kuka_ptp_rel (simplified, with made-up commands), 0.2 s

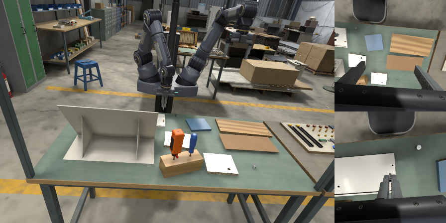R joints -38 46 -14 111 -15 34 41, 388 -33 109, 0 -1 -100, 0 100 -1, 5. L joints -12 7 -13 73 -19 99 -4, 410 331 464, 0 0 -100, 0 100 0, 110. Torso joints 589. Base. Camera 1476 -105 682, -87 8 -49, 3 99 11

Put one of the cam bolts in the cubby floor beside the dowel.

R: PTP_REL {A1 -0.16, A2 3.74, A3 -0.11, A4 0.02, A5 -0.06, A6 -3.60, A7 1.16}
R: GRIP(0.2)
